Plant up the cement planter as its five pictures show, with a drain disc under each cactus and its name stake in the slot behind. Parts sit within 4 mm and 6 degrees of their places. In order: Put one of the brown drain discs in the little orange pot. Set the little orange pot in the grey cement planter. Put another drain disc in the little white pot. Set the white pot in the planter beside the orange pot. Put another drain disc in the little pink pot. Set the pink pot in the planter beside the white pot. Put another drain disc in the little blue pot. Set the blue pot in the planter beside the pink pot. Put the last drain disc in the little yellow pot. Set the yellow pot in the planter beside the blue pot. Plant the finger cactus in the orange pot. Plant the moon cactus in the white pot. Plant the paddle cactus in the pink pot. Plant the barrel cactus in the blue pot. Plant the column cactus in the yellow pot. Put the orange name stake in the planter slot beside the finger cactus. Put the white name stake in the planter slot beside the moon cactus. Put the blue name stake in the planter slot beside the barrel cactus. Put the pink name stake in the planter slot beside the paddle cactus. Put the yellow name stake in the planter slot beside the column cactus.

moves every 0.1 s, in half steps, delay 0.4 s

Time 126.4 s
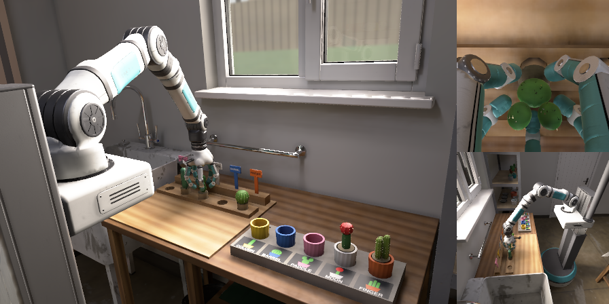C518 R465632565500600500500500600050t500467646i531490646m519526647r481527647l468490647e443497495

Rm497496500r503496500
Rt500504500i496502500m497496500r503496500l505501500
Rt500504500i496502500m497495500r503496500l505501500
Rt500504500i496502500m497495500r503496500l505501500
Rt500504500i495501500m497495500r503496500l505502500
Rt500504500i495501500m496495500r503496500l505502500
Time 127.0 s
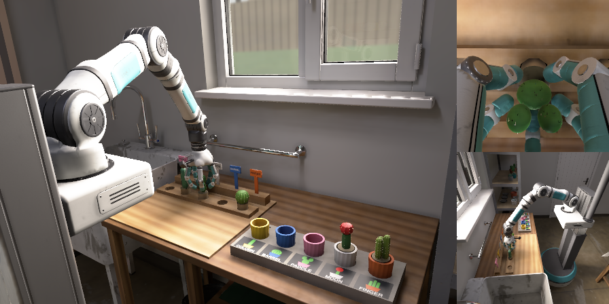C518 R465632566500600500500500600043t500470646i529490646m517524647r483524647l472491647e443497496

Rt500504500i495501500m496495500r503495500l506502500
Rt500504500i495502500m496495499r503495499l506502499
Rt500504500i495502500m496495499r504495499l506502499
Rt500504500i498501500m499499499r504496500l501500499
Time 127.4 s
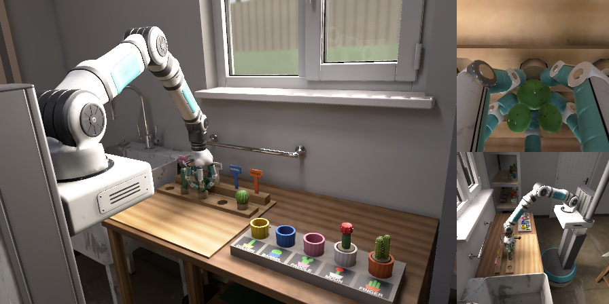C518 R465632566500600500500500600032t500475646i525492647m514519647r486520647l477492647e443497496

Rt500505500i500500499r503497500
Rt500499500r503496500
Rt500499500r503496500
Rr503496500
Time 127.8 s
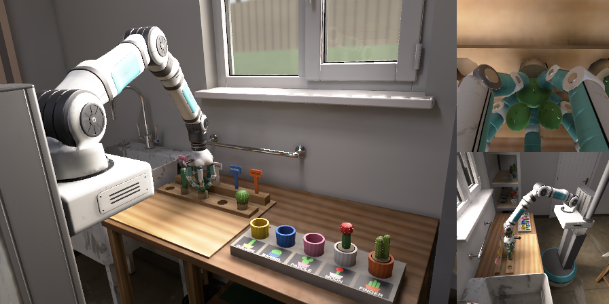C518 R465632566500600500500500600021t500480646i520493647m510514647r489514646l482494647e443497496

Rm500499500r503496500
Rr503495501
Rr504494502
Rt500503499i497501499m498496498r503495498l504501499
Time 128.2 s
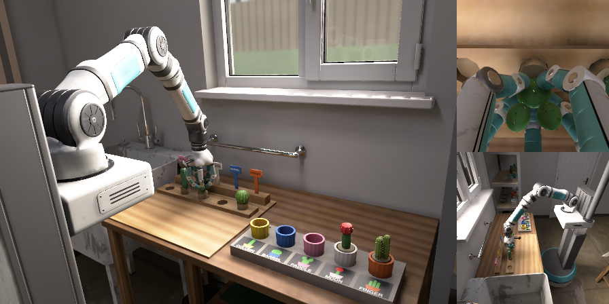C518 R465632566500600500500500600018t500480647i520493646m510515647r493510647l481494647e443497496

Rt500507497i492503496m495492495r505493492l508502496
hold
R500494497m497495497l506501497
R500474497m499496498l505500498
